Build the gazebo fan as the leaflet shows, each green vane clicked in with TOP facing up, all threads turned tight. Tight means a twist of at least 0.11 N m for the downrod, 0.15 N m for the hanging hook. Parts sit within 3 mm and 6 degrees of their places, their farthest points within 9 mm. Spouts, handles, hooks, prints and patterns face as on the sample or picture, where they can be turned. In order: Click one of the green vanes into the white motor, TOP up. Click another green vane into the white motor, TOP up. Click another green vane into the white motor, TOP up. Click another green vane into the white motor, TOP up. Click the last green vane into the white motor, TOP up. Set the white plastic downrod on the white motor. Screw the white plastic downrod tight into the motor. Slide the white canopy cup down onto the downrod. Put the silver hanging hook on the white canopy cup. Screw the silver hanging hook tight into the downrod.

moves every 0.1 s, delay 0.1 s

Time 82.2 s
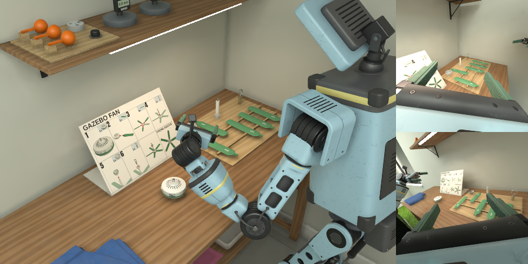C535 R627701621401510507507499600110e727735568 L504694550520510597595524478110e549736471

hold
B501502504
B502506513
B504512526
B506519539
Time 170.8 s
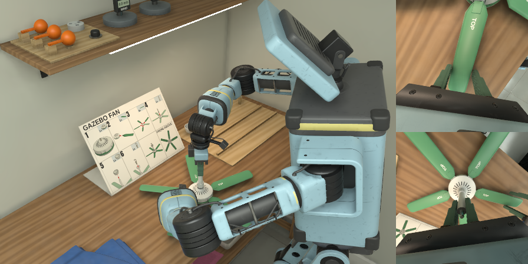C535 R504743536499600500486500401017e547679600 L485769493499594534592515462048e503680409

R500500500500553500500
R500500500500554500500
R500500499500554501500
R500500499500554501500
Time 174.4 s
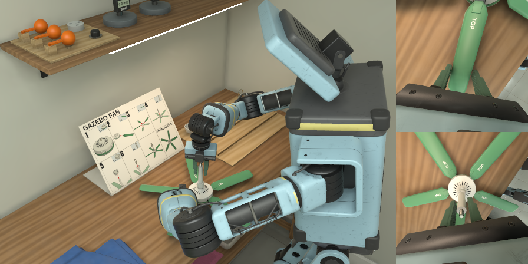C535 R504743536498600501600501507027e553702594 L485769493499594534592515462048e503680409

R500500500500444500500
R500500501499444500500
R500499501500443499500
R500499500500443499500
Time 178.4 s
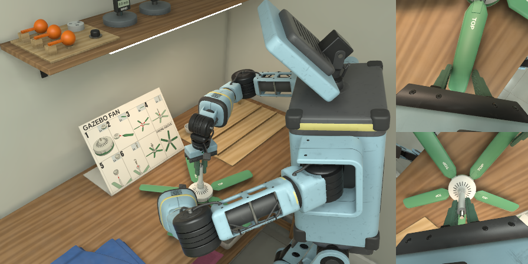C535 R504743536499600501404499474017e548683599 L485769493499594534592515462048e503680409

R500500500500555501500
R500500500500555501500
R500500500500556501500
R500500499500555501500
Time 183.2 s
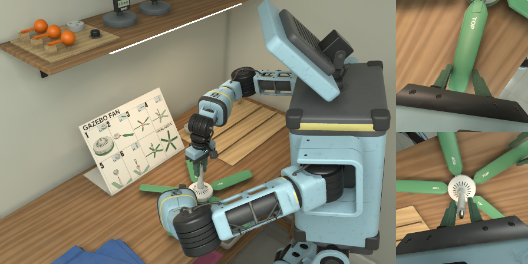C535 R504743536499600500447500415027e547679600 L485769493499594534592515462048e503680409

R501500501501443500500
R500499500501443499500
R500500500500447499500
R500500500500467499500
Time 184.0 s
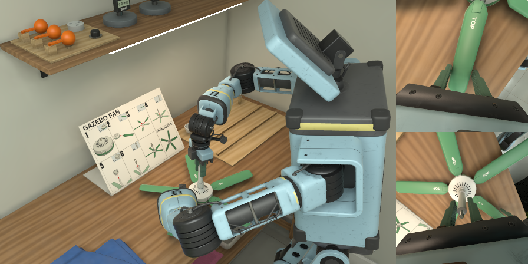C535 R504744536499600501545501411027e546676600 L485769493499594534592515462048e503680409

hold
hold
R500500500500504500500
R500500500500524501500
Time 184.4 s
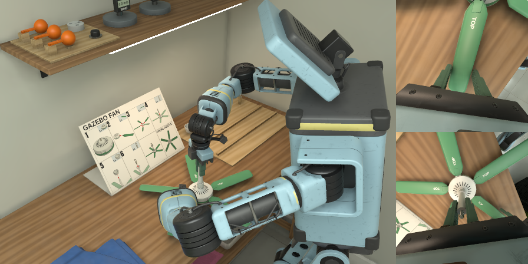C535 R504743536499600501545501411017e546676600 L485769493499594534592515462048e503680409

R500500500500544501500
R499500500500554501500
R499500500500556501500
R500500500500556501500
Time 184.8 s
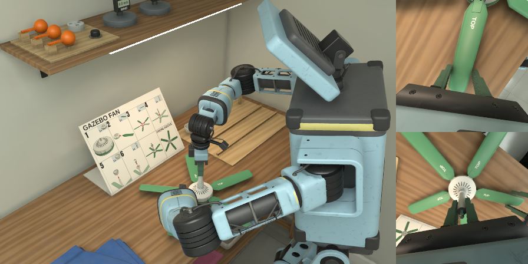C535 R504743536499600501482501402017e547679600 L485769493499594534592515462048e503680409

R500500500500556501500
R500500500500556501500
R500500500500557501500
R500501500500556501500
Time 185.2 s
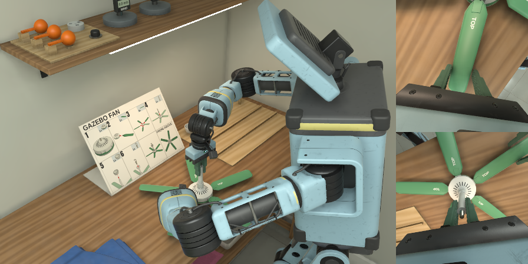C535 R504743536499600501416500446017e548682600 L485769493499594534592515462048e503680409

R500501500500556501500
R500501500500556501500
R500501500500557501500
R500501500500557501500
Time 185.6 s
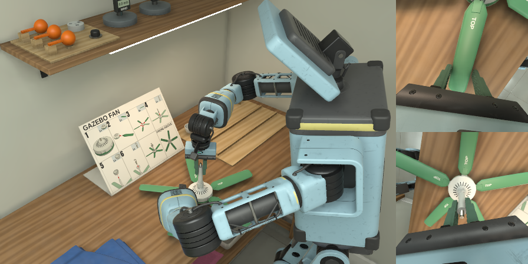C535 R504743536499600500404499527017e549686599 L485769493499594534592515463048e503680409

R500501500500556501500
R500501500500556500500
R500501500500556500500
R500501499501556501500
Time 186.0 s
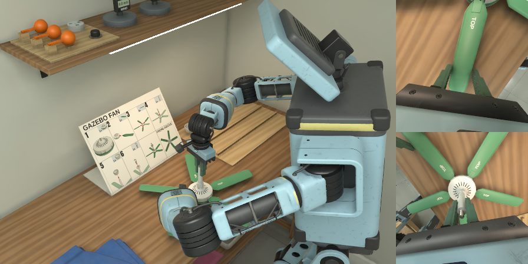C535 R504744537499600500455500589017e550690599 L485769493499594534592515462048e503680409

R500500499501556500500
R500501500500556500500
R500501500500556501500
R501501499500556501500
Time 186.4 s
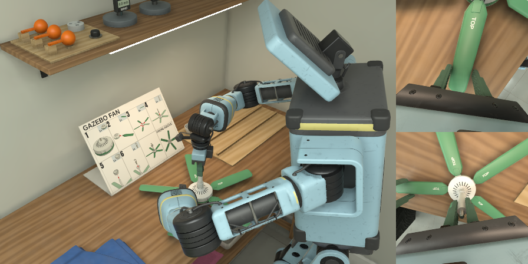C535 R504744537499600500536500593017e551695597 L485769493499594534592515462048e503680409

R500501499500556500500
R500501499500556500500e502509495
R500501499500556500500
R501501500500556500500
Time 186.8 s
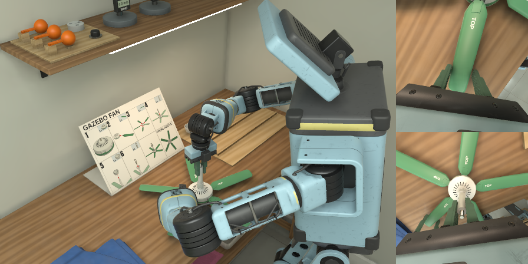C535 R504744536499600501593501536017e553699595 L485769493499594534592515462048e503680409

R501501500500553500500
R500501499500533500500
R500501499500512500500
hold
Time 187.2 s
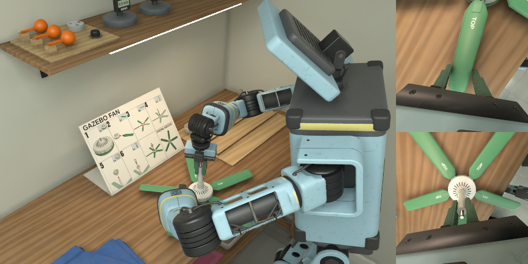C535 R504744537499600501597501477017e554703594 L485769493499594534592515462048e503680409

hold
R500501500500500500510
hold
hold
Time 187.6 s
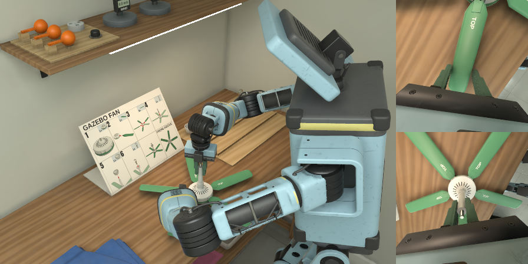C535 R504744537499600501597501476024e554703594 L485769493499594534592515462048e503680409

hold
R500499500500496500500
R500499500500476500500
R500500500500456500500
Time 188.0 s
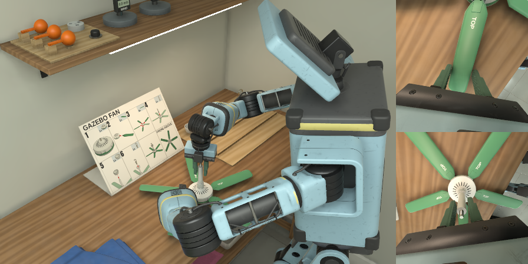C535 R504744536499600501598501482027e554702594 L485769493499594534592515462048e503680409

R500500500500446500500
R500500500500444499500
R500500500500443499500
R500500500500444500500
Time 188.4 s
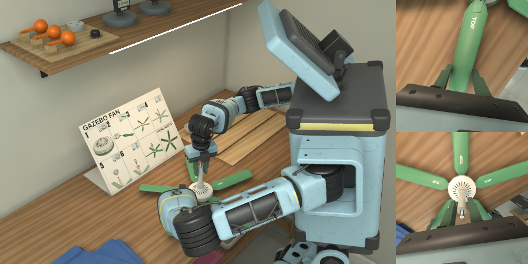C535 R504744536499600501582501558027e552696597 L485769493499594534592515462048e503680409

R500500501500444500500
R500499501500444499500
R500500500500444499500
R500500500500444500500
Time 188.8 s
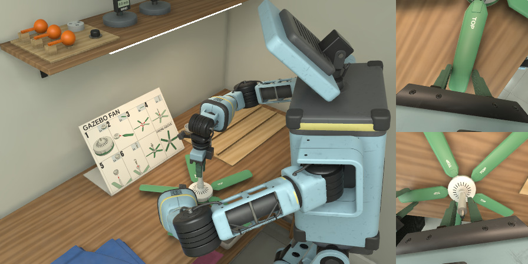C535 R504744537499600501512499599027e550691598 L485769493499594534592515462048e503680409

R499500500500443500500
R500500500500443499500
R500500500500444499500
R500500500500444500500
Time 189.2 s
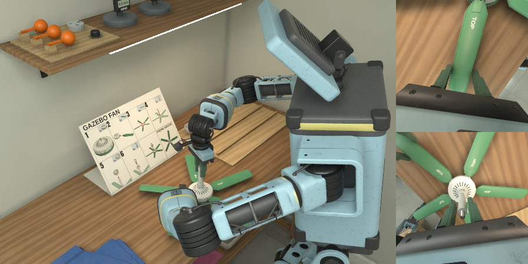C535 R504744536499600501434499575027e549687599 L485769493499594534592515462048e503680409

R499499500500444500500
R500500501500444499500
R500500500500444499500
R500500500500443500500
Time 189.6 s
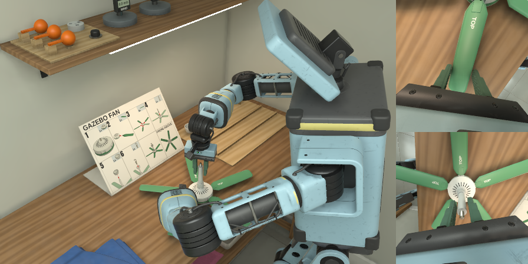C535 R504744537499600501400499502027e548683599 L485769493499594534592515462048e503680409

R500500500500444500500
R500500501500444499500
R500500500500444499500
R499499500500444500500
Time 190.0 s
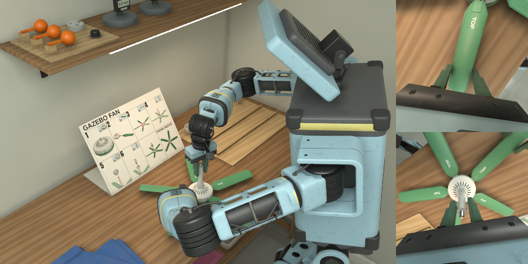C535 R504744537499600500431499428027e547680600 L485769493499594534592515462048e503680409

R500500500501443500500
R500500500501443499500
R500500500500444499500
R500500500500448499500
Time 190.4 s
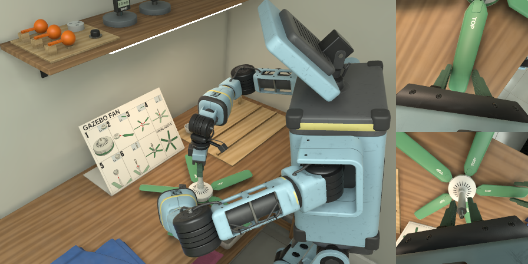C535 R504744536499600501508501400027e546677600 L485769493499594534592515462048e503680409

R500500500500467500500
R500500500500487500500
hold
R500500500500500500473
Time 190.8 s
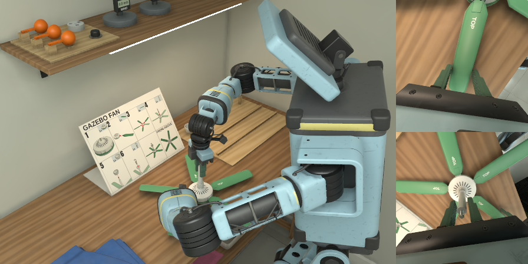C535 R504744537499600500547501412027e546676600 L485769493499594534592515462048e503680409

hold
hold
hold
R500500500500504500500
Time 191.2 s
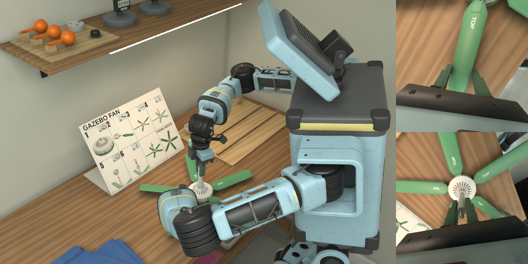C535 R504744536499600500546501411017e546676600 L485769493499594534592515462048e503680409

R500500500500523500500
R500500500500543500500
R500500500500552501500
R500500500500554501500
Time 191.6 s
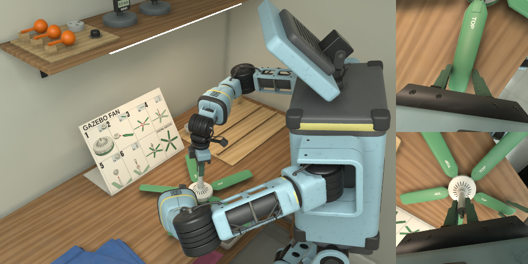C535 R504744537499600500506500400017e547678600 L485769493499594534592515462048e503680409

R500500500500554501500
R500500500500554501500
R500500500500554501500
R500500500500555501500
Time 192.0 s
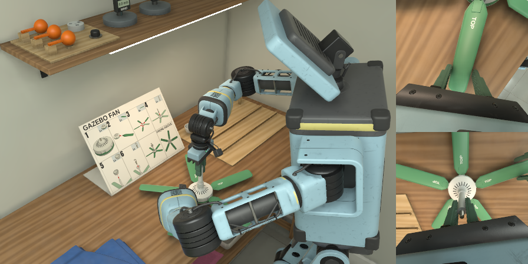C535 R504744537499600501433500426017e547681600 L485769493499594534592515462048e503680409

R500500500500554501500
R500500500500554501500
R500500500500554501500
R500501500500554501500
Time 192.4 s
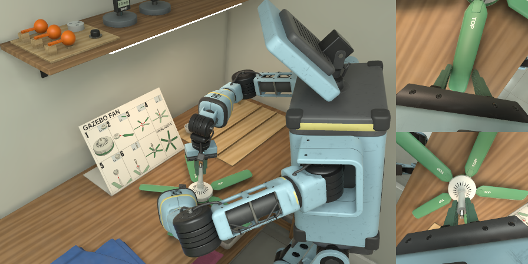C535 R504744537499600501400499497017e548684599 L485769493499594534592515462048e503680409

R500501500500555501500e501505500
R500501500500555501500
R500500500500554501500
R500500500500554501500
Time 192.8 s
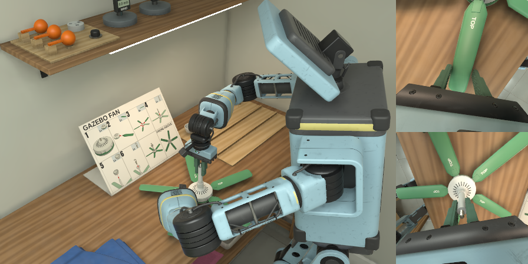C535 R504744537499600500429499570017e549687599 L485769493499594534592515462048e503680409

R500500500500554501500
R500500499500554500500
R500500499500554500500
R500501499500554500500
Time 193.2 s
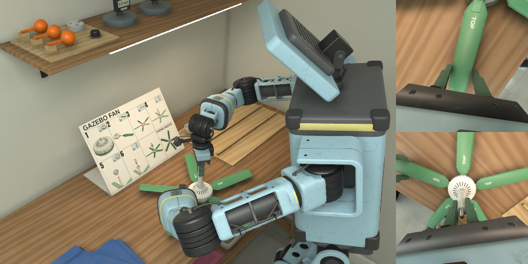C535 R504744537499600500501500600017e550691598 L485769493499594534592515462048e503680409

R500501500500554501500
R500501500500554501500
R500501500500554500500
R500501500500553500500
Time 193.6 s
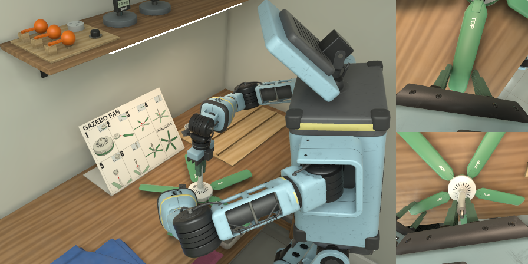C535 R504744537499600500573501569017e552696597 L485769493499594534592515463048e503680409

R500500500500546500500
R500500499501537500500
R500500500501528500500
R500500500500521500500
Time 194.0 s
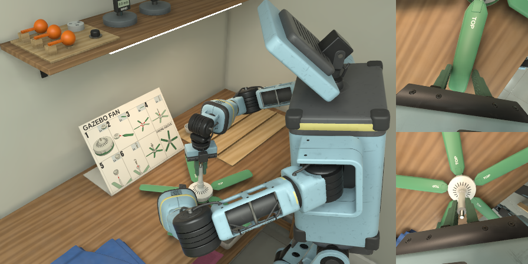C535 R504744536499600501599501513017e553700595 L485769493499594534592515462048e503680409

R500500500500512500500
hold
hold
R500500500500501501517
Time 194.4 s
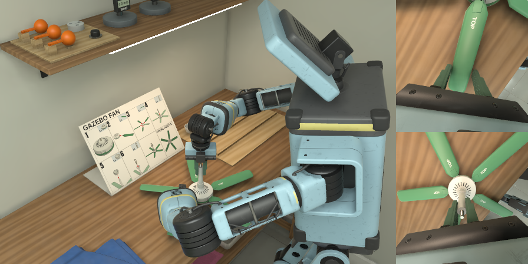C535 R504744537499600501600501499017e553701595 L485769493499594534592515462048e503680409

hold
hold
hold
R500499500
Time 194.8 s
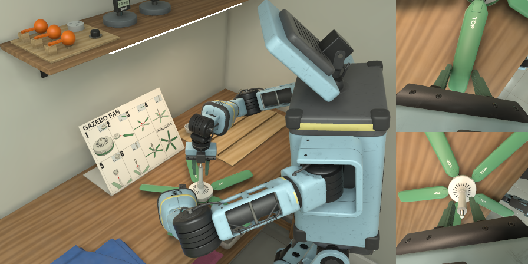C535 R504744537498600501600502499034e553701595 L485769493499594534592515462048e503680409

R500491500
R500480500
R500466501500499500500e490474506
R501458504500498500505e488459513
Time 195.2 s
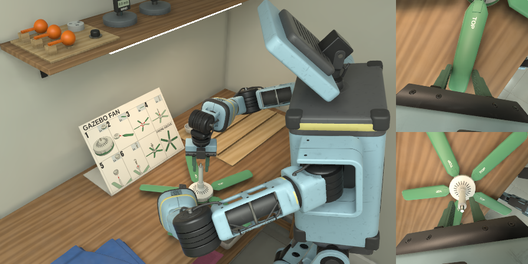C535 R504736537498600501600502499034e551696596 L485769493499594534592515462048e503680409

R504469517501491500500e499466521
R508488530502484500506e511479528
R510500537502481501500e518488531
R510502538502481501505
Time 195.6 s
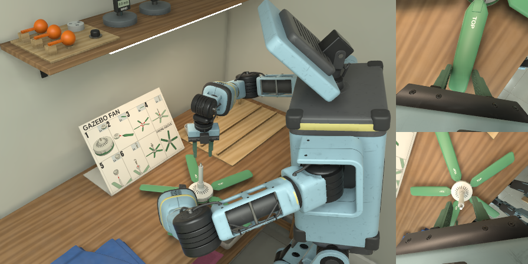C535 R507728547497600503598503519045e554685607 L485769493499594534592514462048e503680409

R510503537502481501500
R510503536502481501505
R510503536502481501500
R510503536502480501505
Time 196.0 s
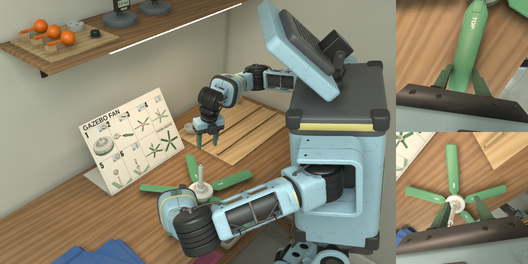C535 R511729563494600505589503546055e564683619 L485769493499594534592515462048e503680409

R510503536502480501500
R510503537502481501505
R509503537502481502500
R509504538502480502505
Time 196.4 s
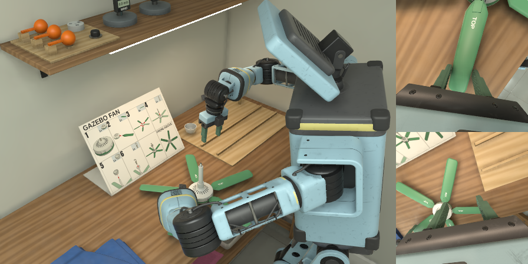C535 R515730579490599506572503570065e577681628 L485769493499594535592515462048e503680409

R507505540502480502500
R505506542502481502505
R501508546503481502500e530491513
R497511550503482503504
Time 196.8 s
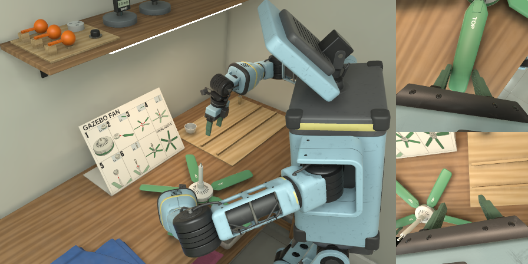C535 R517733597486599506549502587075e590678635 L485769493499594534592515463048e503680409

R491513552503484504500
R486517552503486504500
R480518550503490504500
R475519547502494505500
